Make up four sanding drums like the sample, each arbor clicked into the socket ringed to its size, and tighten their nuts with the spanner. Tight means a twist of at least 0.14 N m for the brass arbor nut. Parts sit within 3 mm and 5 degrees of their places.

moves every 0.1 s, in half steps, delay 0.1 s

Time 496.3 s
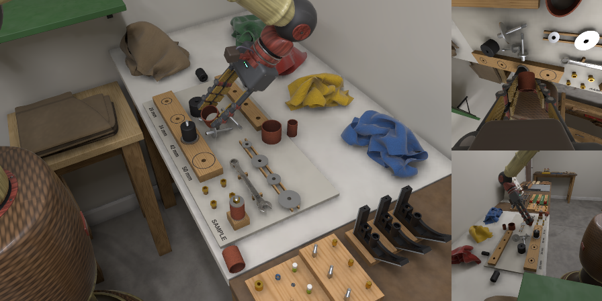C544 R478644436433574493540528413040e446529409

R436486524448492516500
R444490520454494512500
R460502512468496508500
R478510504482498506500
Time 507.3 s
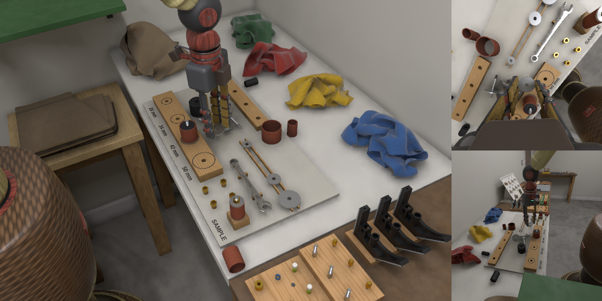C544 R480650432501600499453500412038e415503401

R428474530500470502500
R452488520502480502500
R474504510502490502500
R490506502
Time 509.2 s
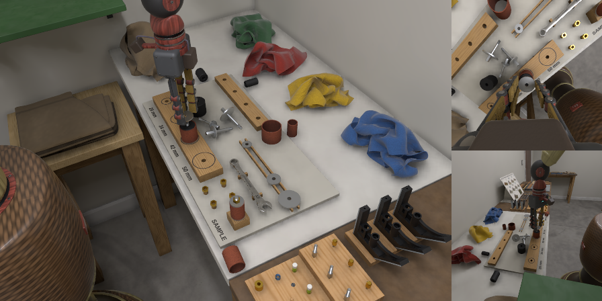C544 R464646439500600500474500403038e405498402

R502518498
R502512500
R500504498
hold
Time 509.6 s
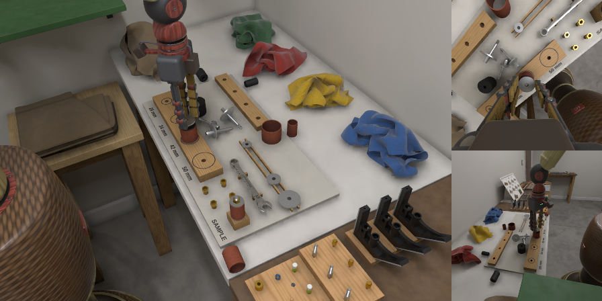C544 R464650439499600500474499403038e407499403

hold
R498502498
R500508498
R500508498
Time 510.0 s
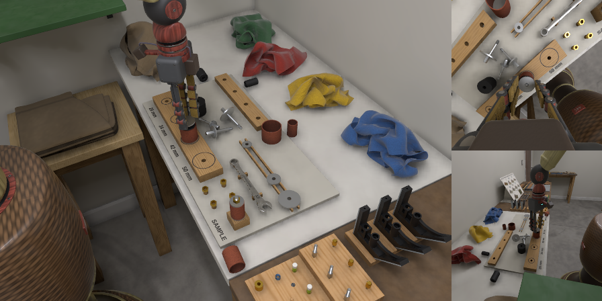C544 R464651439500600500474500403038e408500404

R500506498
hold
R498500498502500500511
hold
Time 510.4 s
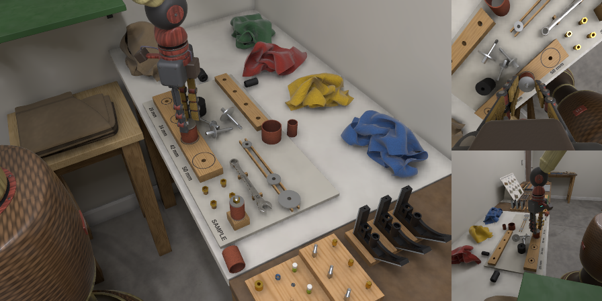C544 R464653439500600500474500403038e409501404

R498496496500500500500
hold
hold
hold
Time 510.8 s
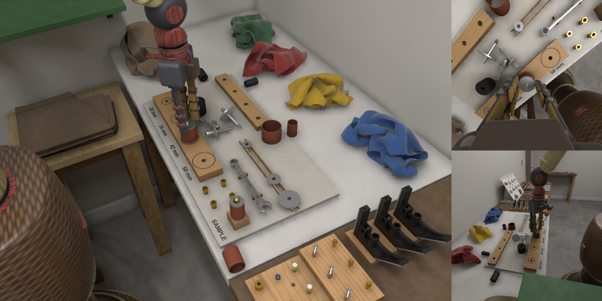C544 R464652439500600500474500403046e409500404

hold
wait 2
R500486498
R502472494500496500474
R510462480500474500500
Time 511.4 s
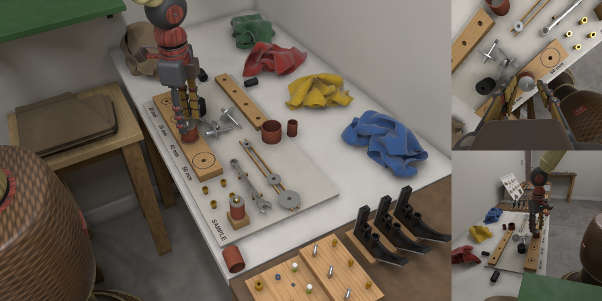C544 R464652439499600500474500403049e408500404

R518460462500450500500
R526476448500430500500
R530500440500418500500
R532520438498414500500
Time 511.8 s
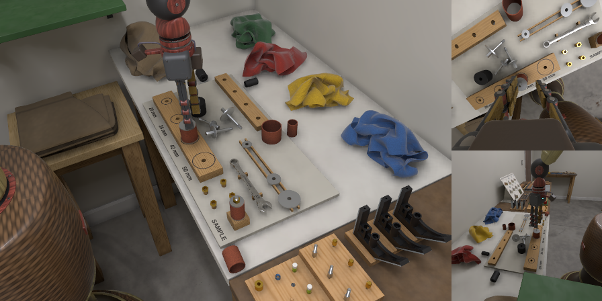C544 R469645431499600500514501401036e407498398

R534526438498412498500
R532528440498412498500
R532528438498412498500
R530530438498412498500
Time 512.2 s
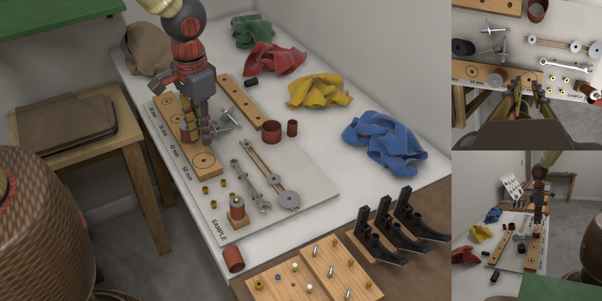C544 R476651419499600500571501430023e415501394

R532528438500412498500
R530524444500418498500
R526522450498428498500
R516516464498448498500
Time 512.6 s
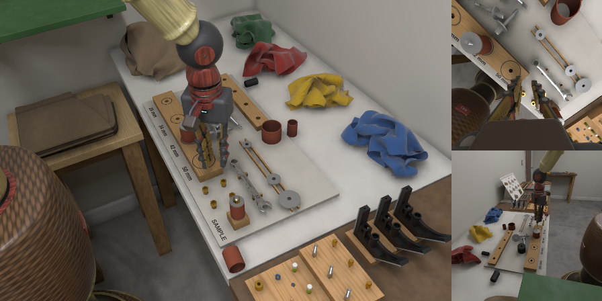C544 R482657408499600501597501477023e420504390

R510508480498468498500
R504502492498486498500
hold
R496496500500500500500
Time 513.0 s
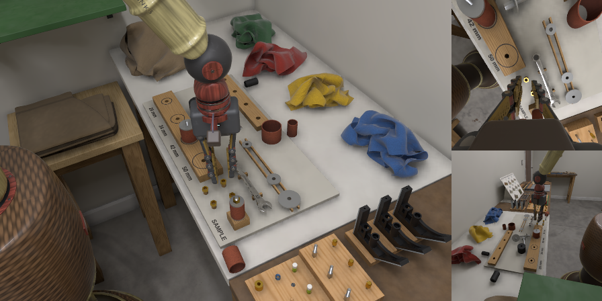C544 R485660402500600500600500504023e423506389

hold
hold
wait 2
R500498500
R500498502
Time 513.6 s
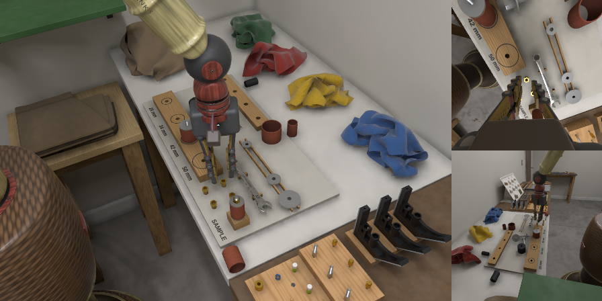C544 R485660402500600500600500504023e423506389

hold
hold
hold
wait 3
R496500500500502500500
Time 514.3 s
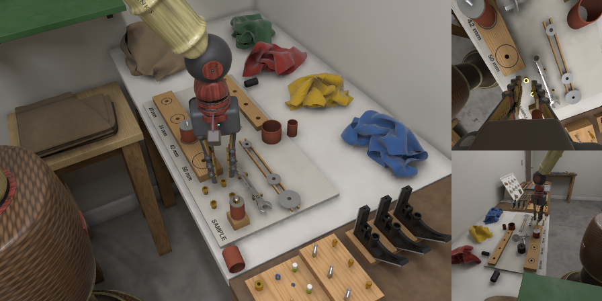C544 R485660403500600500600500504023e423506389

R496502500500506500500
R496508500500512500500
R498512500500516500500
R498514500500516500500
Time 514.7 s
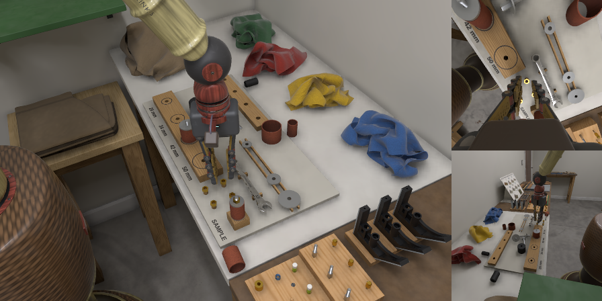C544 R485662403500600500600500498023e424507389

R498514500500510500500
R498514500500504500500
R498512500
hold
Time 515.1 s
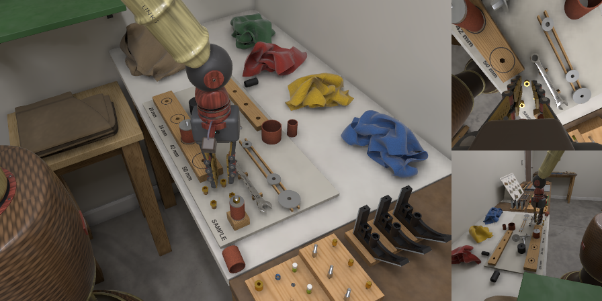C544 R485666403500600500600500491023e426509390

hold
R498496498500500500485
R498498498
hold
Re510498502
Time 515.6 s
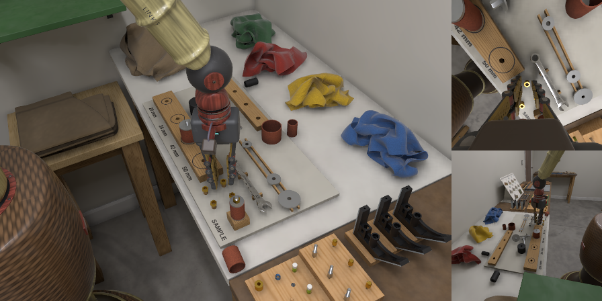C544 R485666403499600500600501491023e427509390

hold
hold
hold
hold
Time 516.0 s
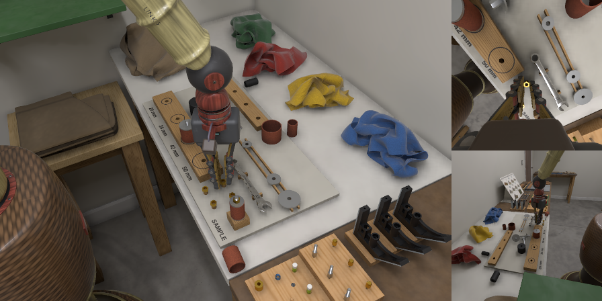C544 R485666403499600500600500492012e427509390

R498498500500500498496
hold
hold
hold
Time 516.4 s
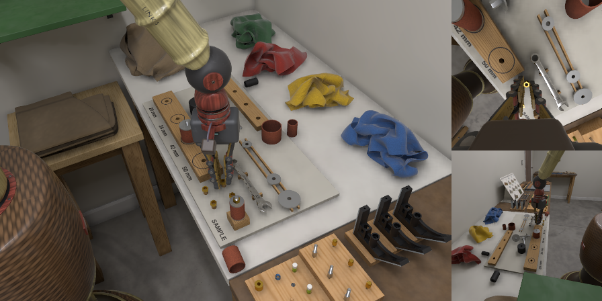C544 R485666403500600500600500491011e427509390

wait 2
R498484498
R496470502500496500500
R490456514500476500500
R480450530500452500500
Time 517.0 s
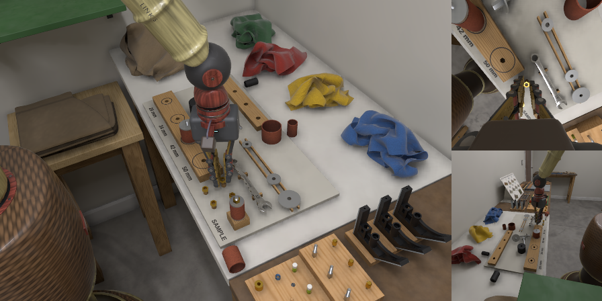C544 R484664403500600500600500493011e425508390

R472456546500430500500
R466466558500416502500
R464472560500410502500
R466472560500408500500
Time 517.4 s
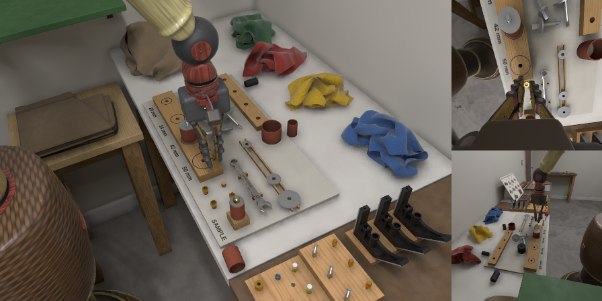C544 R478654414500600499588500547011e415502394

R464472558500408500500
R464470558500408502500
R464472558500408502500
R466472556502410502500
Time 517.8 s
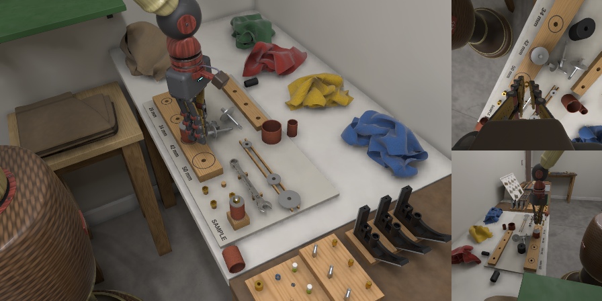C544 R472650425500600499547501588011e410499397

R468474552502414502500
R472478546502424500500
R480490532502448500500
R488504516500472500500
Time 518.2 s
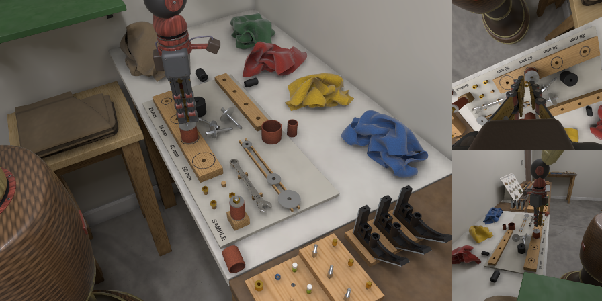C544 R465645437500600499486501599011e404497400

R496506504500488502500
hold
R500496496502500500500
hold
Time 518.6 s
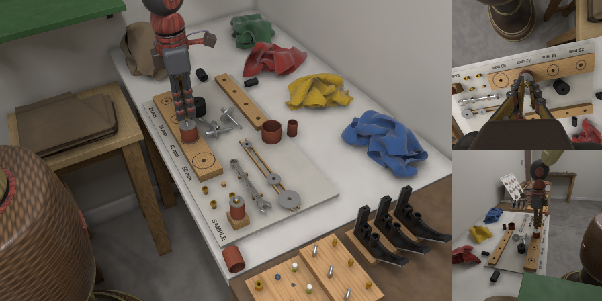C544 R464646440500600499473500596011e405498402

hold
hold
hold
hold
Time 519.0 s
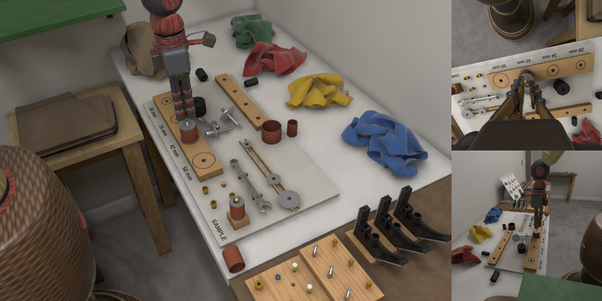C544 R464646439500600500473500596011e404498402

R500498496
hold
hold
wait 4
R498506498
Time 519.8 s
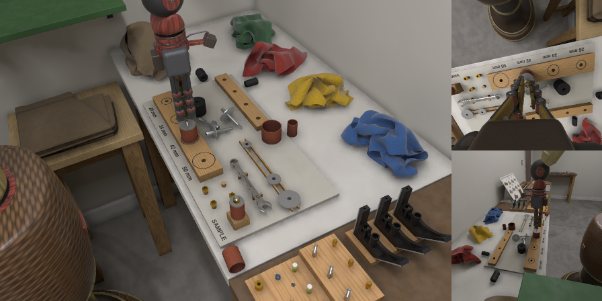C544 R464646439500600500473500596011e405498402

R498514498
R498516498
R500512498500500500500
R498506498
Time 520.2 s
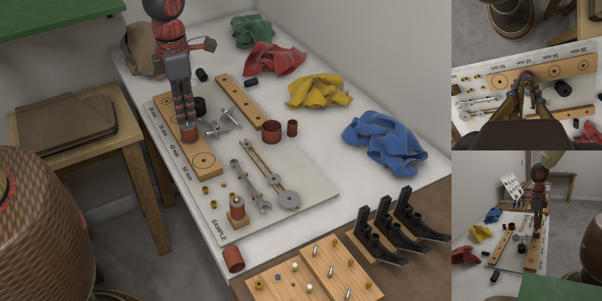C544 R464649439500600500473500596011e406499403

hold
hold
hold
hold
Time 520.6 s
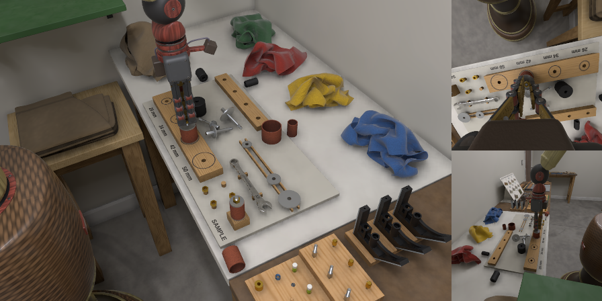C544 R464650439500600500473500596011e407499403

R500502496
R500506496
hold
R498502498500508500500
R498502498500546500500
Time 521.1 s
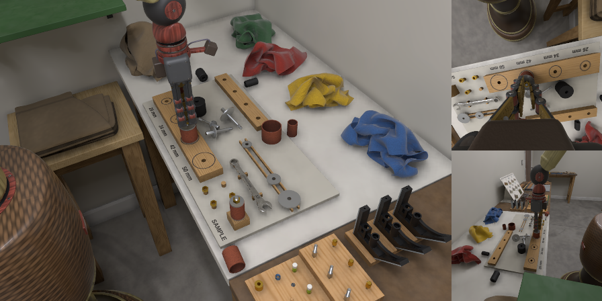C544 R464650439500600500473500596011e407500403

R500502498500588500500
R500502498500610500500
R500502498500616500500
R500502496502616500500
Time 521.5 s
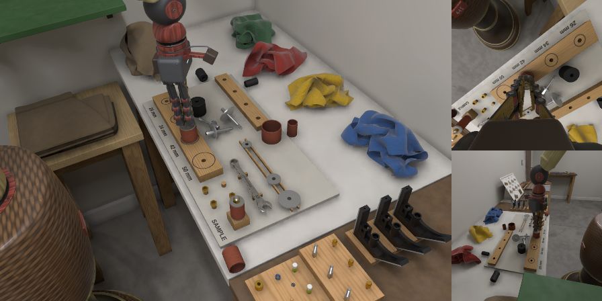C544 R464651439500600499525501597011e407500404

R500502496502614500500
R498502496500614500500
R498502496500616500500
R498502496500616500500
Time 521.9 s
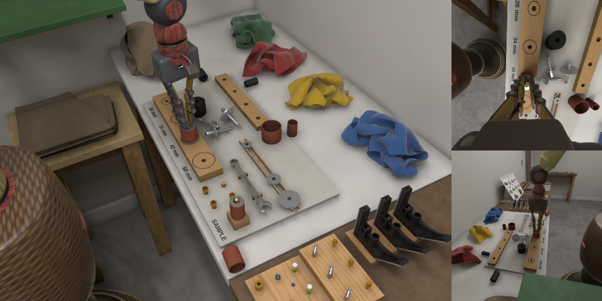C544 R464651439499600499589501546011e408500403

R498502496502616500500
R498502496502616500500
R498502496500616500500
R498502496500616500500
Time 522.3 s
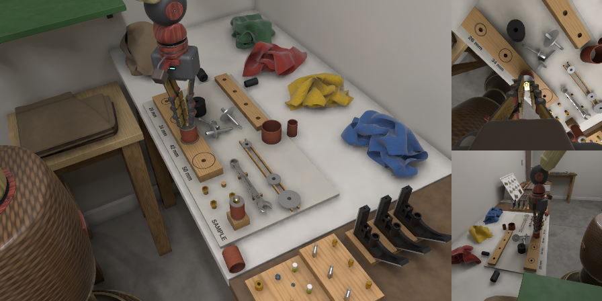C544 R464651439499600500593501464011e407500403

R498502496500614500500
R498502496502614500500
R498502496500616500500
R498502498500616500500
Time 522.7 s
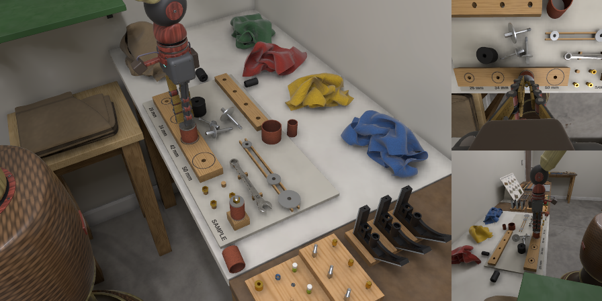C544 R464651439499600500526500403011e407500403

R498502498500616500500
R498502498502616500500
R498502498502616500500
R498502498500614500500
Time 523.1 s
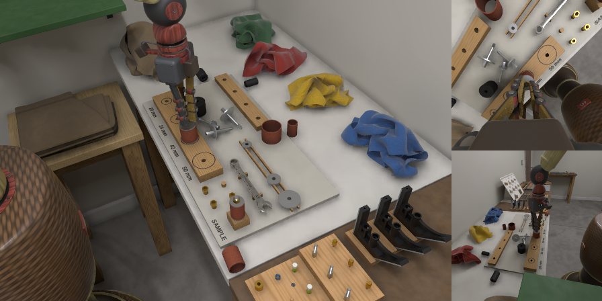C544 R464651439499600500454500411011e407500403

R498502498500614500500
R498502498500616500500
R498502498502616500500
R498502498500616500500
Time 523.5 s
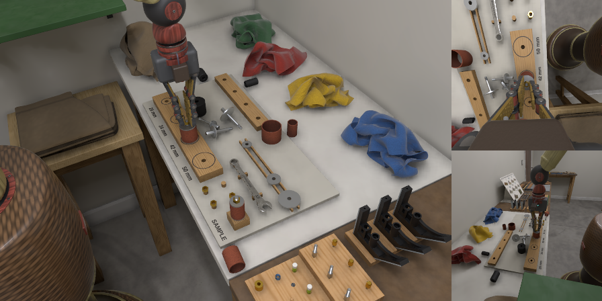C544 R464651439500600500403500475011e407500403

R498502498500612500500
R498502498500598500500
R498502498502580500510
R498502498500548500509
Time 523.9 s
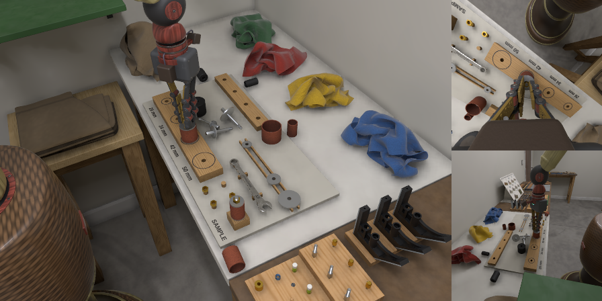C544 R464651439500600500414500551011e407501403

R498502498500518500500
hold
hold
hold
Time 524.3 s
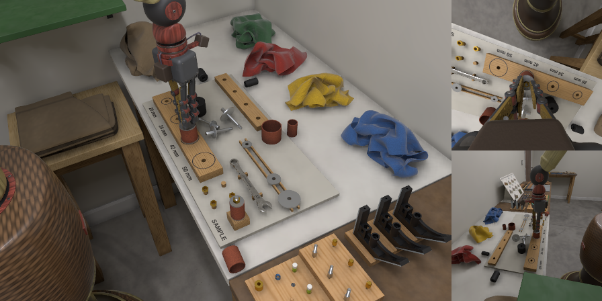C544 R464651439500600499427500568019e407501403

hold
hold
hold
R500496498500454500500
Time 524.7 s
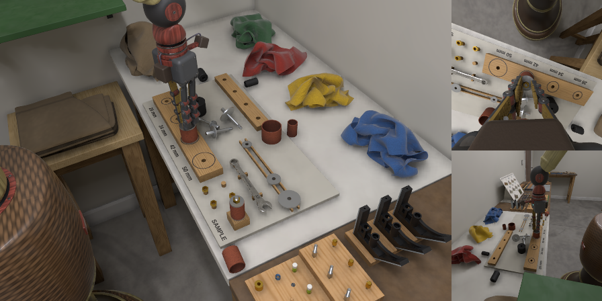C544 R464651439500600500427500568020e407501403

R500496498500408500500
R500494496500390500500
R498494496500388500500
R498494496500388500500
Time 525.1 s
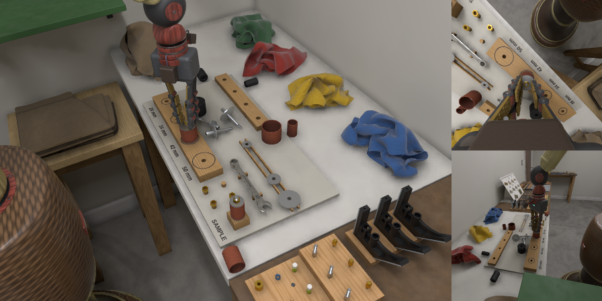C544 R464651439500600500402500522020e407501403

R498496498500388500500
R500496498500388500500
R500496498500386500500
R500496496500386500500
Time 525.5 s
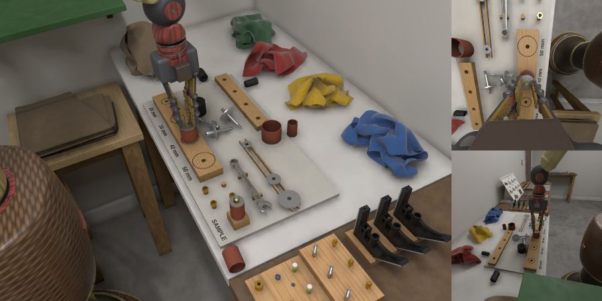C544 R464651439500600500418500443020e407501403

R500498496500388500500
R498498498500388500500
R498498498500388500500
R498496498500388500500
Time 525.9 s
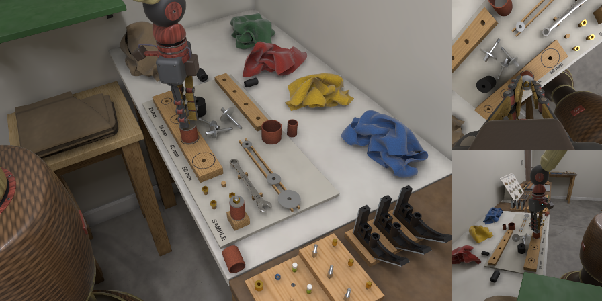C544 R464651439500600500487500401020e407501403

R500496496500388500500
R500496498500388500500
R500498498500388500500
R498498498500388500500
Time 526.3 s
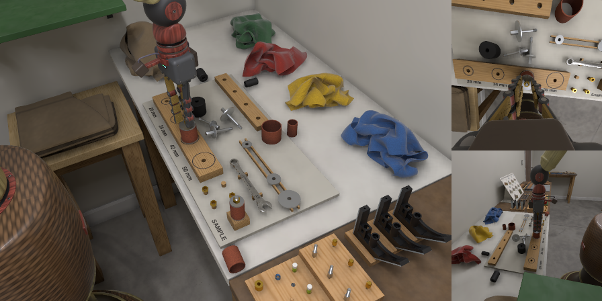C544 R464651439499600500564500423020e407501403

R498498496500388500500
R498496496500388500500
R500496498500388500500
R500496498500388498500
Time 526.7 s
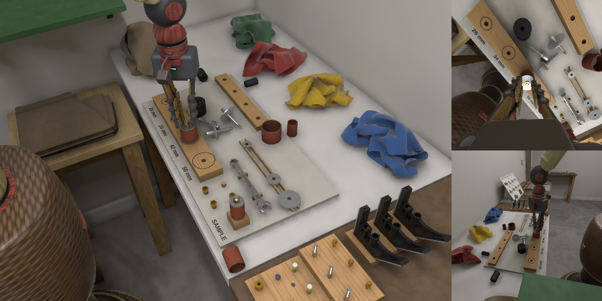C544 R464651439499600500600501506020e407501403

R500498498500388498500
R498498498500388500500
R498498498500390500500
R500496498500404500500
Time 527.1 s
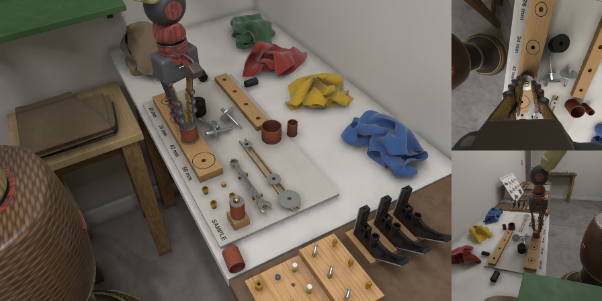C544 R464651439499600500571501570020e406501403

R500496496500422500489
R498496496500454500500
hold
hold
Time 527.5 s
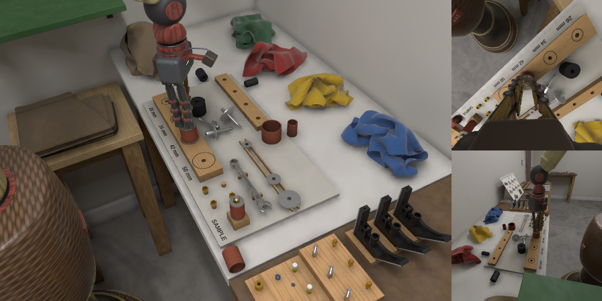C544 R464651439499600499523501597020e406501403

R500498498
hold
hold
hold
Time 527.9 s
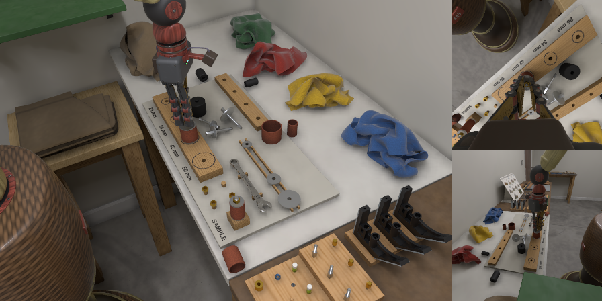C544 R464651439499600499522501598013e406501403

R500498498500546500500
R500498498500592500500
R498498496500610500500
R498498496500612500500
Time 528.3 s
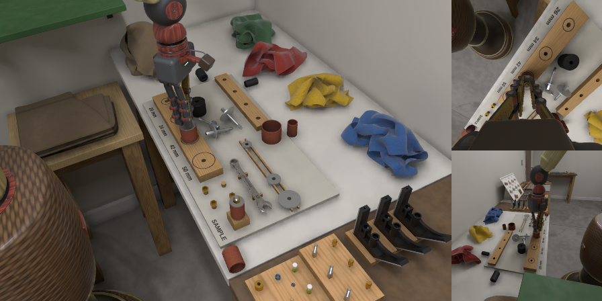C544 R464651439499600499552501585013e406501403

R498498496500612500500
R498498496500612500500
R498498496500612500500
R498498496500612500500
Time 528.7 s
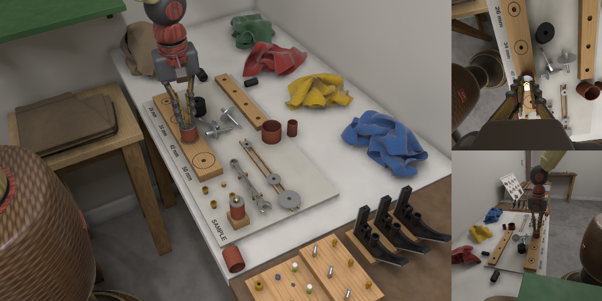C544 R464651439499600500600501510013e406501403

R498498496500612500500
R498498496500614500500
R498498496502614500500
R498498496502612500500
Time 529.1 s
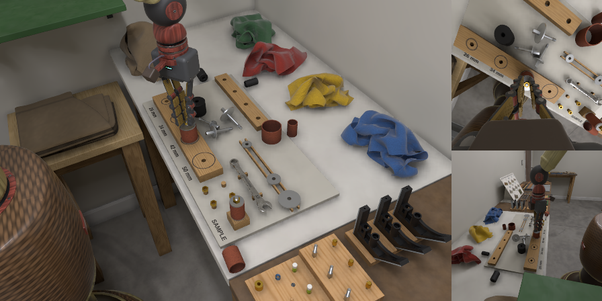C544 R464651439499600500581500441013e406501403

R498498496500612500500
R498498498500612502500
R498498498500612502500e510500506
R496498498502612500500
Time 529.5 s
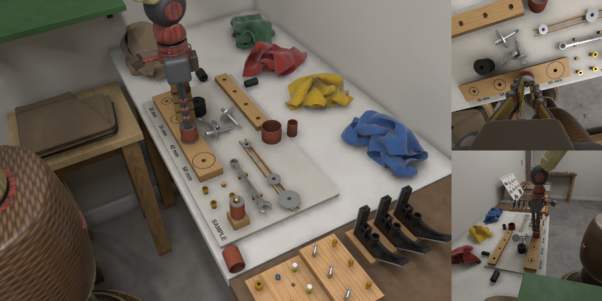C544 R464651439500600500511500401012e406501403

R496498498502612500500
R498498498500612500500
R498498498500612500500
R498498498502612500500
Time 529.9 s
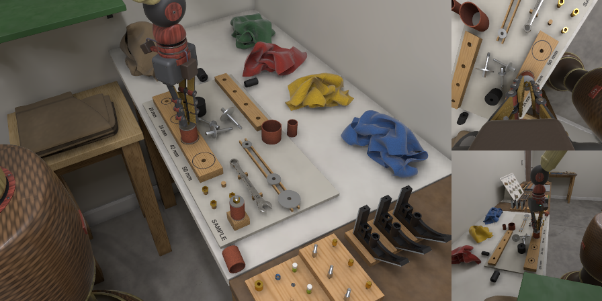C544 R464651439500600500427499432012e406501403

R498498498502612500500
R498498498502614500500
R498498498500614500500
R498498498500610500500
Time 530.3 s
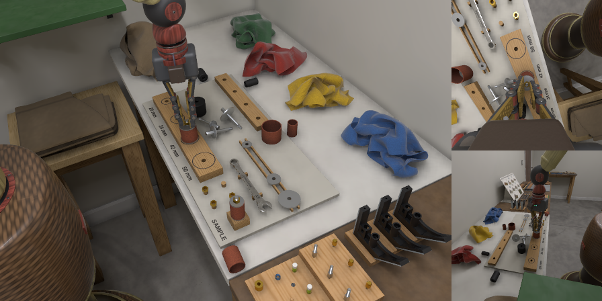C544 R464651439500600500400500508012e406501403

R498498498500596500500
R498498498502576500510
R498498498502544500508
R500498498500516500500
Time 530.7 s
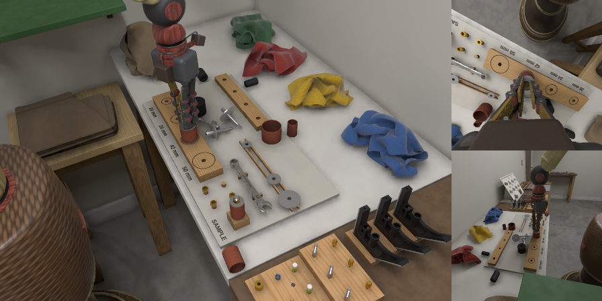C544 R464651439500600500425500566012e406501403

hold
hold
hold
R498496496
